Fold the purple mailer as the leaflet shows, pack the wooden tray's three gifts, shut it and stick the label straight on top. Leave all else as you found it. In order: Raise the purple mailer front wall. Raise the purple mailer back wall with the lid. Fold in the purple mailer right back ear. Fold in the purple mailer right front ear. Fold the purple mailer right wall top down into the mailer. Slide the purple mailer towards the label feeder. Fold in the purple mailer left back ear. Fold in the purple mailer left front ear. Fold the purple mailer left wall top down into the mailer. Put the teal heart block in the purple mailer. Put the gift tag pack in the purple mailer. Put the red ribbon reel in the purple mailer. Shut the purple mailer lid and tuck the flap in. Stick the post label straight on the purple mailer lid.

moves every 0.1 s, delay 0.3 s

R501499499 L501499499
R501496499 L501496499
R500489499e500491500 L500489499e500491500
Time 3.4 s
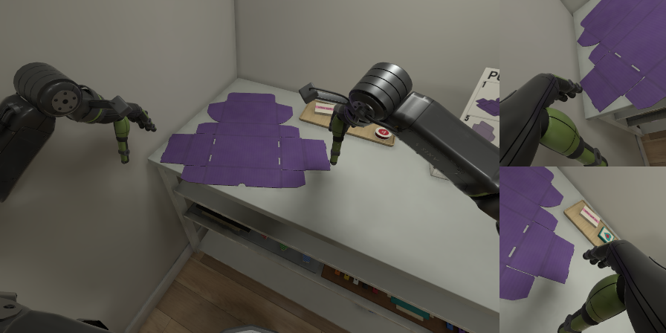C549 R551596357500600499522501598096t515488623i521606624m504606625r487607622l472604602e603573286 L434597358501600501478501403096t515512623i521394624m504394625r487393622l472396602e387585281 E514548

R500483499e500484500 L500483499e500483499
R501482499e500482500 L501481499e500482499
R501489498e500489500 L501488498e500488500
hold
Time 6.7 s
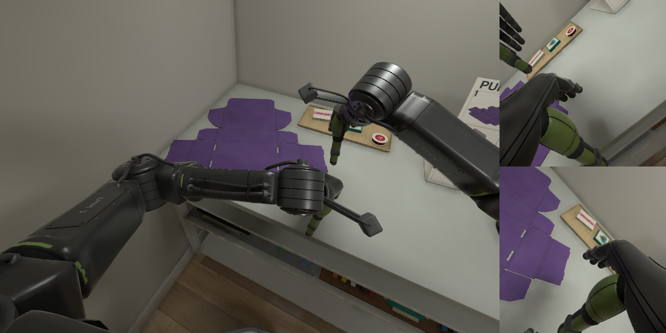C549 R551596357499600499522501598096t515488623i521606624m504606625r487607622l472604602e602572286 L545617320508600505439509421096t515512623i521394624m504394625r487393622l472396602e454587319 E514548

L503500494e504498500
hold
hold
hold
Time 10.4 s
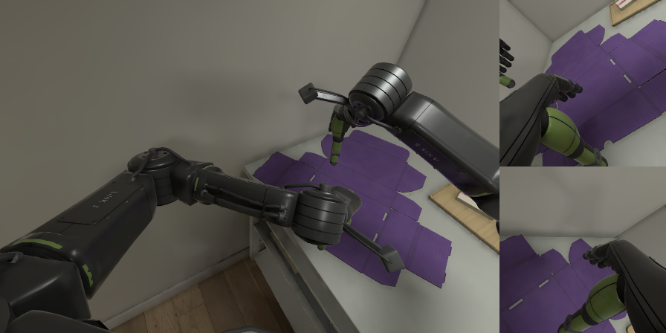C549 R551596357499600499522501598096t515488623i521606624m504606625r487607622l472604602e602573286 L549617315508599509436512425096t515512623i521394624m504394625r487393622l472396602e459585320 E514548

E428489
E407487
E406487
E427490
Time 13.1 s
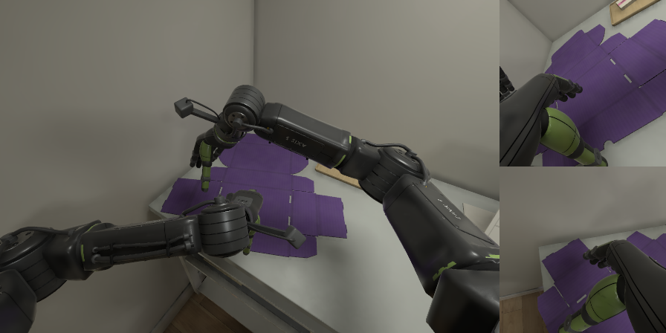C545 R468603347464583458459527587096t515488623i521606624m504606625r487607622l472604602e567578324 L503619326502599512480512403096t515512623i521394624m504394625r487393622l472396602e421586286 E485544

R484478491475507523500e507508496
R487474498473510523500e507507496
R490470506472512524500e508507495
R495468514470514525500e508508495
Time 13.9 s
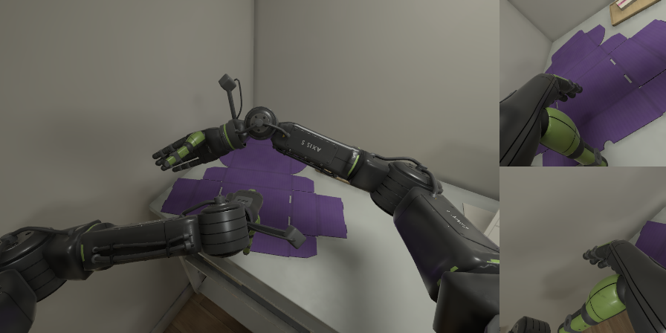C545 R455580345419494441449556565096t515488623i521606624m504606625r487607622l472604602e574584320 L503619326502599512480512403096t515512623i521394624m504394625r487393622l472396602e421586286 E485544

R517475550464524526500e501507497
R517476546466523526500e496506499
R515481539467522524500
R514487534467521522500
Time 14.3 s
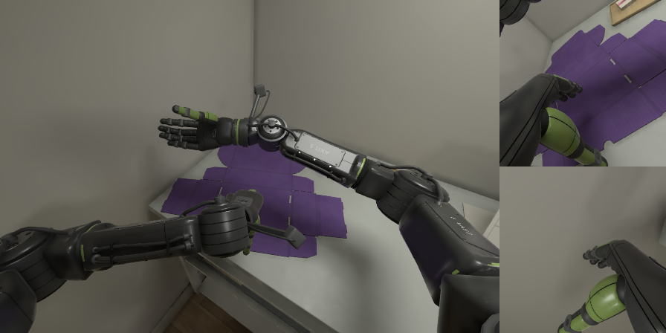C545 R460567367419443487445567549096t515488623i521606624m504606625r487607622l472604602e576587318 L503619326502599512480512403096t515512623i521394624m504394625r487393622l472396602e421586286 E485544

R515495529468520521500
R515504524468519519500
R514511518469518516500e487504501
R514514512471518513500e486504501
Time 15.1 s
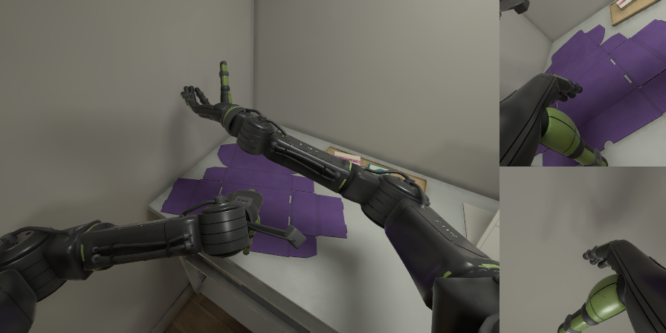C545 R476567396480450584428566522096t515488623i521606624m504606625r487607622l472604602e567589320 L503619326502599512480512403096t515512623i521394624m504394625r487393622l472396602e421586286 E485544

R545552510474521481500
R556555506472522481500e502489504
R565552499468524487500e505488504
R566545491467526499500e511492501
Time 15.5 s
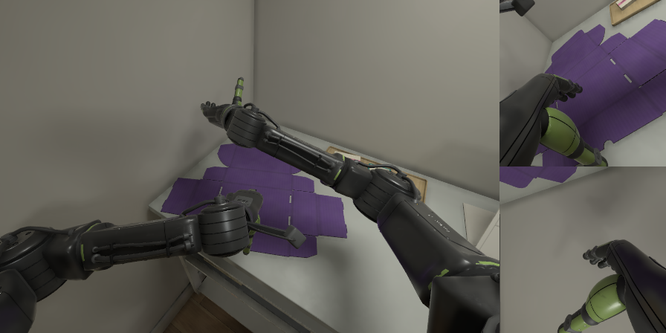C545 R489585401504485599445582515096t515488623i521606624m504606625r487607622l472604602e565586321 L503619326502599512480512403096t515512623i521394624m504394625r487393622l472396602e421586286 E485544

R558535484470528513500e515498498
R547525481474530523500e518502495
R536516480478529526500e518503494
R529509480481529526500e518502493
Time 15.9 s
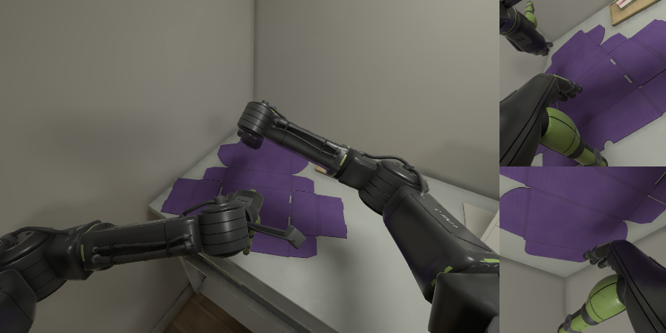C545 R518609400538529588456589490096t515488623i521606624m504606625r487607622l472604602e570583322 L503619326502599512480512403096t515512623i521394624m504394625r487393622l472396602e421586286 E485544

R523504481483527525500e517502493
R518500482484524522500e516502493
R515497483485522520500e514502494
R513493484486519518500e513501494
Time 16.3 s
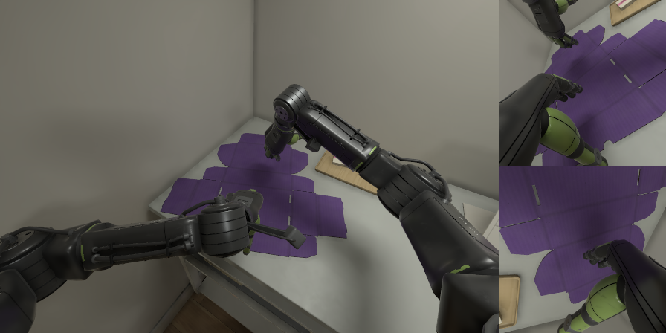C545 R535618389549574546419558494096t515488623i521606624m504606625r487607622l472604602e579584319 L503619326502599512480512403096t515512623i521394624m504394625r487393622l472396602e421586286 E485544

R511491486488517515500e512499495
R509491488490514513500
R507491490491512511500
R506491492492510509500
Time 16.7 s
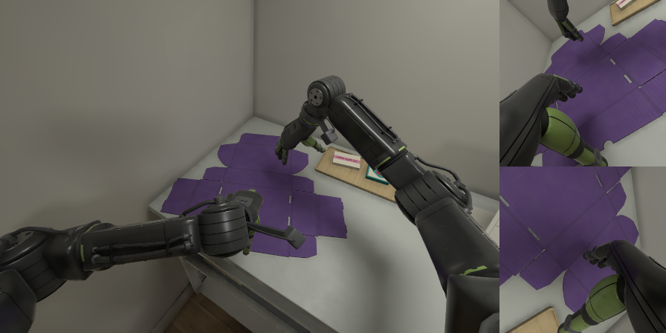C545 R540616382537591517407536508096t515488623i521606624m504606625r487607622l472604602e585585316 L503619326502599512480512403096t515512623i521394624m504394625r487393622l472396602e421586286 E485544

R504492494494507507500
R503494495496505505500
R502496496498503503500
R500498497499501501500
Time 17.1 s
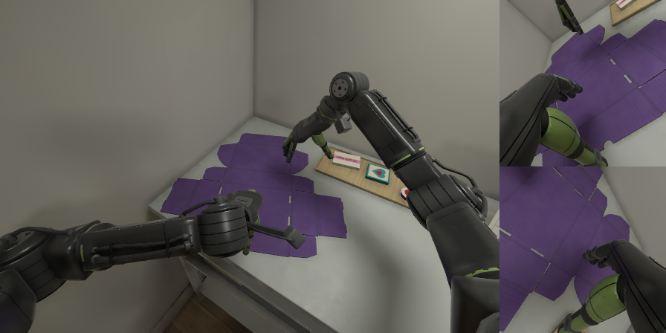C545 R543613378523597499405523520096t515488623i521606624m504606625r487607622l472604602e588585314 L503619326502599512480512403096t515512623i521394624m504394625r487393622l472396602e421586286 E485544

R499498499
hold
hold
hold
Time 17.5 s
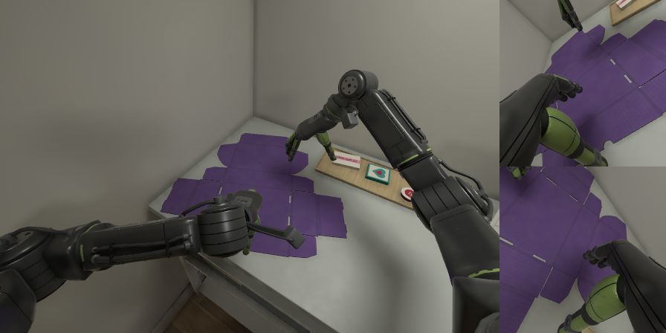C545 R544612377519598495405520523096t515488623i521606624m504606625r487607622l472604602e589585314 L503619326502599512480512403096t515512623i521394624m504394625r487393622l472396602e421586286 E485544

hold
R500498498
R499497497
hold
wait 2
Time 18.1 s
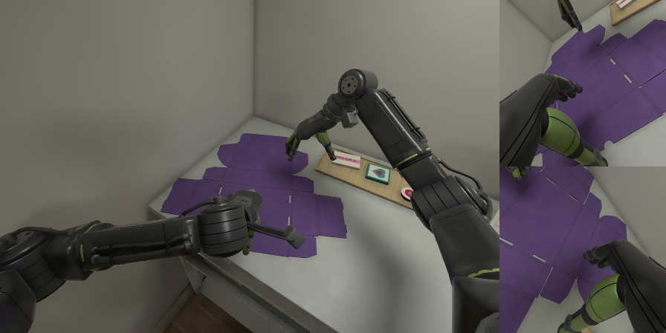C545 R544612377519598495405520523096t515488623i521606624m504606625r487607622l472604602e589585314 L503619326502599512480512403096t515512623i521394624m504394625r487393622l472396602e421586286 E485544

Rt507504501i500503499m500501500
Rt537527501i501509496m500509499r500504499
Rt557557487i503525486m500522495r498513495l497504497
Rt548581466i505530479m500538483r496528485l494509493
Rt508585454i504526478m500534480r496530480l490516486
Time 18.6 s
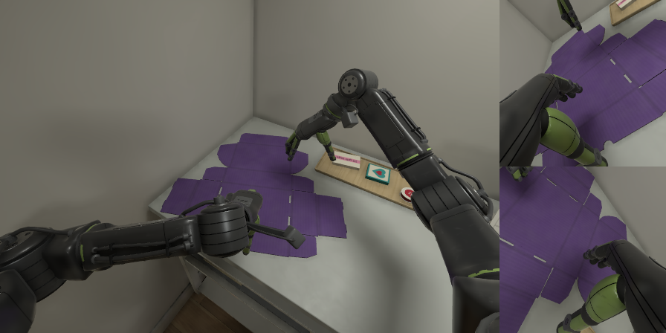C545 R544612377519598495405520523096t529496625i521609623m504609625r487608621l472604602e589585314 L503619326502599512480512403096t515512623i521394624m504394625r487393622l472396602e421586286 E485544

Rt484558465i503515485l491516485
Rm501508492r499510491l494510489
Rt488509496r499504495
Rt493504499l499503497
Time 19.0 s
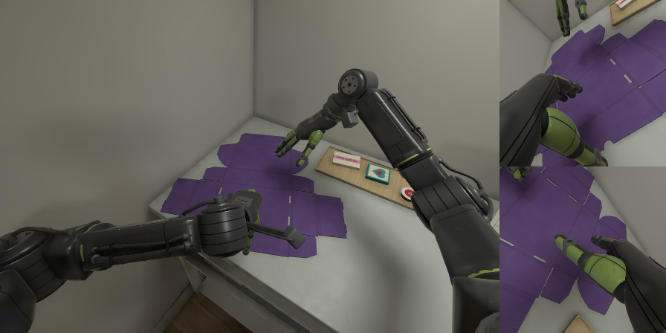C545 R544612377519598495405520523036t570593580i526639603m504650606r483640602l463618591e589585314 L503619326502599512480512403096t515512623i521394624m504394625r487393622l472396602e421586286 E485544

Rm500501499 Lm500502500
Li498500500m500519499r500511501l500502501
Rt499501499 Li496500500m500544485r500542494l502524507
Li495500500m501554462r502563467l506554496
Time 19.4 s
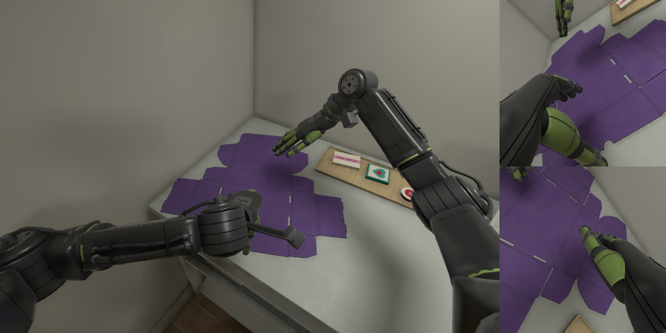C545 R544612377519598495405520523029t556603576i527640601m505653602r482644597l460623586e589585314 L503619326502599512480512403096t515512623i521394624m504394625r487393622l472396602e421586286 E485544

Lm502539457r503549448l507560467
Li498500500m501516471l505536455
Lm501503489l501509467
Lm501501494l500499485
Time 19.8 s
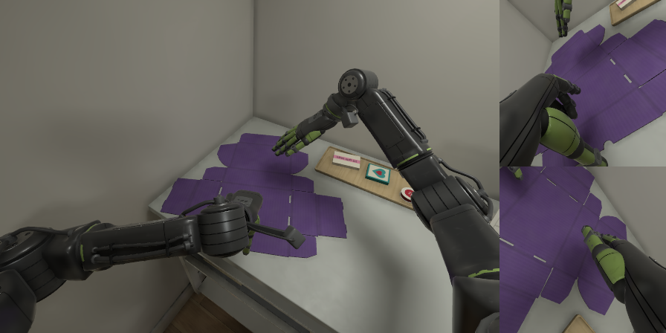C545 R544612377519598495405520523028t555604575i527640601m505654602r482644597l460623585e589585314 L503619326502599512480512403073t515512623i516396624m505453590r489458589l477453596e421586286 E485544

Lt500499500i500501500m500500495r500499495
R497512501500499501500 L500506498t500488501i500511501l500499497
R493534506500498501500 L501516497t500485501i500513501m500500499
R491546508501497501500 L501523496500501500500t500487498i500515494
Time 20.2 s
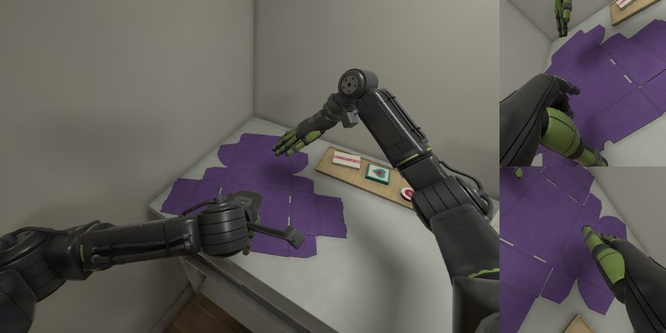C545 R544612377519598495405520523028t555604575i527640601m505654602r482644597l460623585e589585314 L503619326502599512480512403071t515512623i515395624m506457576r490461569l479462561e421586286 E485544

R491546507501496501500 L501525497t500489492i500514486
R494540505501497501500 L501523497t501488484i501512484
R497535502 L502520497t501490485i500503492
R500526500 L501518497t499496492i500502496e500507496
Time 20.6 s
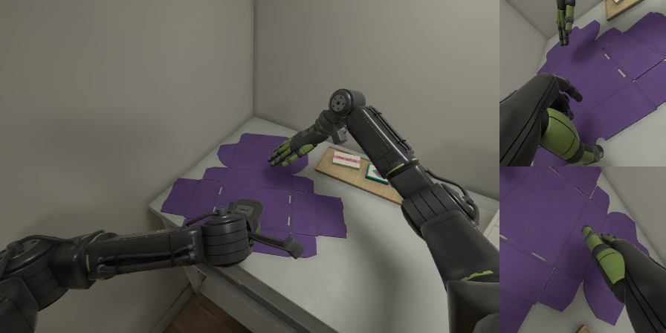C545 R540629380518598496404518519028t555604575i527640601m505654602r482644597l460623585e585591313 L504628325502599511479512403042t515494621i515416618m506457575r490460566l478461559e421591284 E485544

R504518498 L501516497501501500500t499499499i500502499e500505497
R505514498 L500514498t500495500i501507497m500500497r500500498l501500498
R506515497m500499501 L499513499t500497499i500502500m500500499r500500499l501500500
R505514497i500502497 L499511499t500500499i500498500m500500501r500500501
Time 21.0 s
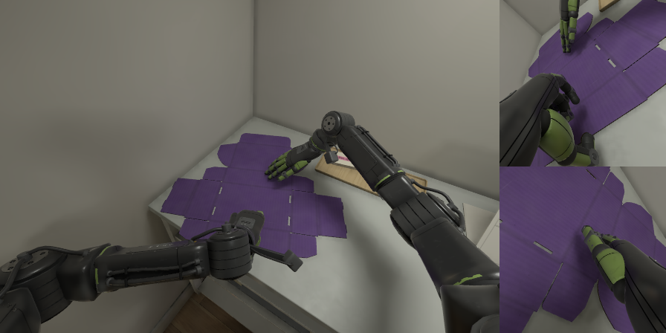C545 R540642381517599497403517518029t555604575i527640601m505655600r482644597l460623585e583595312 L504637325502599512479512403030t516485608i516422608m506457575r490460566l478461559e421595282 E485544

Ri500501498m499496505r500499501 L499510500t500502499r500500501l500500501
Ri500500499r500499502 L499507501m500500501
Ri500500499m499495507 L499505500
Ri500500499m499494508 L500504499
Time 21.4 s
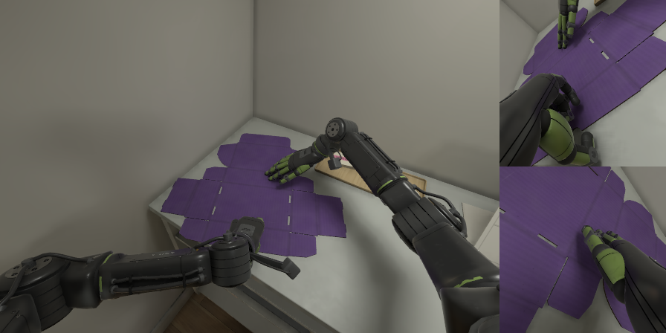C545 R541645382513599499403513519032t555604575i527644597m505659595r482645596l460623585e583596311 L504642325502599512478512403028t516483607i516423608m506457574r490460566l479461559e422597281 E485544

Ri500497502m499493508r500499501 L500506499
Ri500500498m499492510r500499502 L499507500
Ri500500498m499491510
R502508498i501500497m499488513 Lt502502501
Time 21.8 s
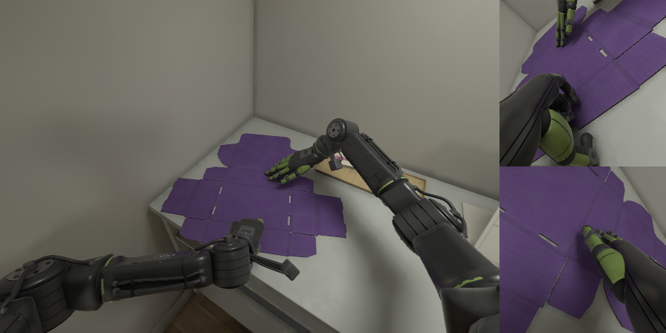C545 R542645382512599499402512519032t555604575i526644597m505659595r482645597l460623585e584596311 L505643325503599512478513403028t515483606i516422608m506457575r490460566l479461559e422598281 E485544

Ri501501496m499487514
Ri501501496m499487515 Lt503502501
R503509498i500500499m499486515r501499501
R504512498i500499502m499485516
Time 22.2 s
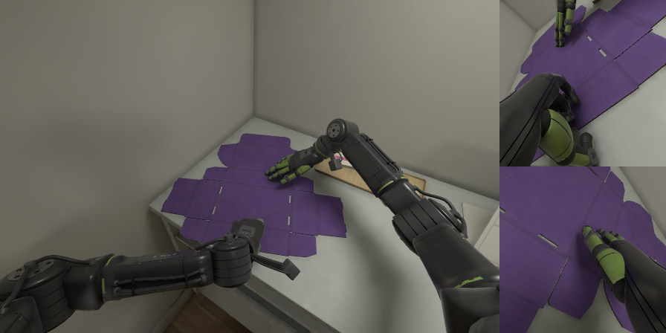C545 R541645382512599499402512519032t555604575i527644595m504658596r482645597l460623585e584596311 L505643325502599512478512403028t515483607i516422608m506457575r490460566l479461559e422598281 E485544

R505514497i500497505m499485517
R506516497i500498503m499484517r500500499
R506516497i500499502m499483518r500499501 Lt503502501
Rm498484517r500499500
